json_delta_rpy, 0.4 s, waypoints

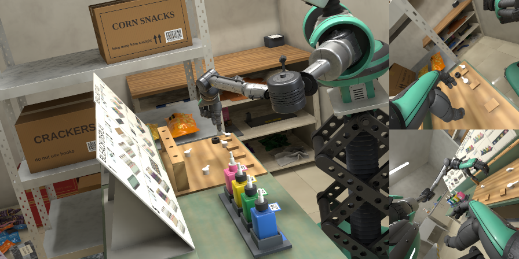R 197 -5 183, -59 80 -1, 80 59 -1, 51, tips 15 14 124, 24 80 126, 6 80 125, -10 40 66, -21 39 60. L 479 132 139, -1 0 -100, -26 97 0, 59, tips 15 -10 124, 24 -83 125, 6 -84 126, -10 -40 66, -22 -39 60. Base. Camera 200 1676 707, 22 -91 -34, -97 -17 -17

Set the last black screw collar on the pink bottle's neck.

{"right": {"position": {"x": 0.1, "y": -0.2, "z": 0.2}, "thumb": {"thumb_x": 0.3, "thumb_y": -0.4, "thumb_z": 0.0}, "index": {"index_x": 0.0, "index_y": 0.2, "index_z": 0.0}, "middle": {"middle_x": -0.5, "middle_y": -0.5, "middle_z": 0.0}, "ring": {"ring_x": -0.1, "ring_y": 0.2, "ring_z": 0.0}, "little": {"little_x": 0.1, "little_y": 0.3, "little_z": 0.2}}, "left": {"position": {"x": 41.6, "y": -143.8, "z": -82.7}, "rotation": {"roll": -0.2, "pitch": -0.5, "yaw": 1.0}, "thumb": {"thumb_x": -0.1, "thumb_y": -0.1, "thumb_z": 0.0}, "index": {"index_x": 0.0, "index_y": -0.2, "index_z": 0.0}, "middle": {"middle_x": 0.0, "middle_y": 0.1, "middle_z": 0.0}, "ring": {"ring_x": 0.0, "ring_y": 0.0, "ring_z": 0.1}, "little": {"little_x": 0.7, "little_y": -0.4, "little_z": -0.5}}, "base": {"forward": 0.0, "left": -0.2, "turn_left": 0.0}}
